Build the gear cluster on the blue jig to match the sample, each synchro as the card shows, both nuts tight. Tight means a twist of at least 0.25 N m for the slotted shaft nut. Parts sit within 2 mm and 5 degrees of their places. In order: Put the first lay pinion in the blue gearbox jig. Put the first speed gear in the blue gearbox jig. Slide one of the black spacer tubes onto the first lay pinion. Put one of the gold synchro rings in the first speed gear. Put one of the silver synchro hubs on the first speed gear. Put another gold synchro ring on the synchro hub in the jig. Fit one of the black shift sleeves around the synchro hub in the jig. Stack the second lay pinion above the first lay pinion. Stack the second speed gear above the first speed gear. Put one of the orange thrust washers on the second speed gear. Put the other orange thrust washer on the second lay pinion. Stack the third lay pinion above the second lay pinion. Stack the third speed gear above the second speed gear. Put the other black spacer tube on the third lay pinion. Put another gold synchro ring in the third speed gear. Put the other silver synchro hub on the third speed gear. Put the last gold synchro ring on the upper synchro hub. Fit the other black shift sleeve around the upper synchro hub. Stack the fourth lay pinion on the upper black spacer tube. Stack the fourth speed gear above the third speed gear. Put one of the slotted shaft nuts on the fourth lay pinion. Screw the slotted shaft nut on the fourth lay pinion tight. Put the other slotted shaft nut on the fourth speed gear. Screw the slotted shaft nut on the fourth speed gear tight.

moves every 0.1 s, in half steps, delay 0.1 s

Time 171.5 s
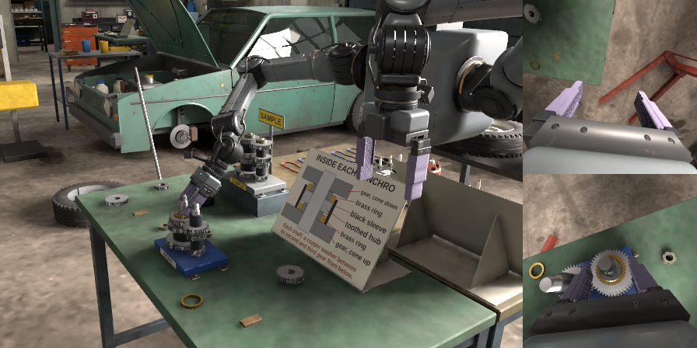C520 R445649580441576475461500592072e494563667 L550574435500600500555500417094e623497452

R544466522499506498500
R538472527501508497500
R523482532501508497500
R499494543501508497500
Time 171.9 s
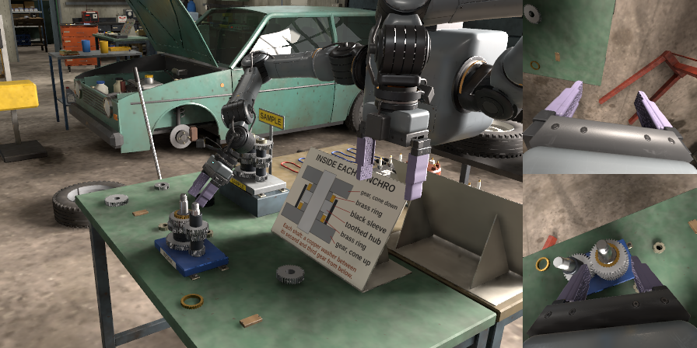C520 R453642586440577478466500594074e499559674 L550574435500600500555500417094e623497452

R477506553501510497500
R457516563500510496500
R446522569500510496500
R438526570501508497500
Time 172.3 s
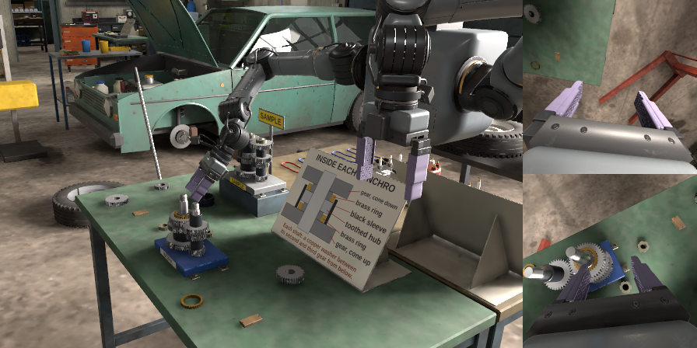C520 R447644597441579482472500596074e502557678 L550574435500600500555500417094e623497452

R435528567501508497500
R435528567501510497500
R436528564501510497500
R442528556501510497500
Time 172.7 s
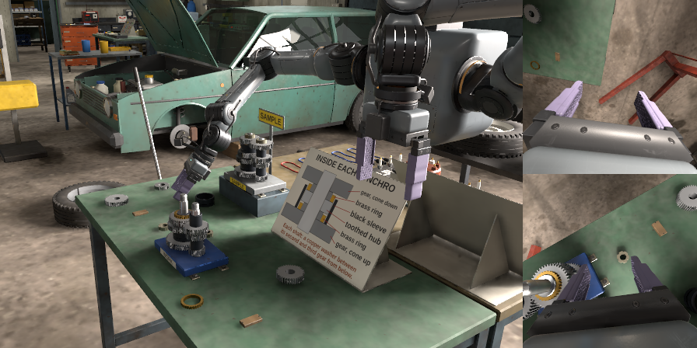C520 R432650612442580487479500598074e504557681 L550574435500600500555500417094e623497452

R448524549501508497500
R458518537501508497500e488498490
R471512526499506498500
R483504513
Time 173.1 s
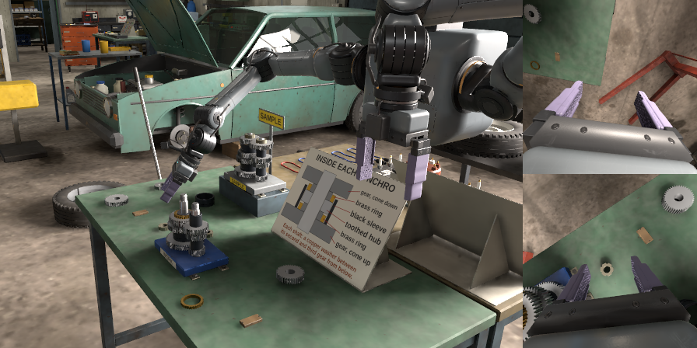C520 R421655622443582491485500599074e502558678 L550574435500600500555500417094e623497452

hold
hold
hold
B501500499
B507501492
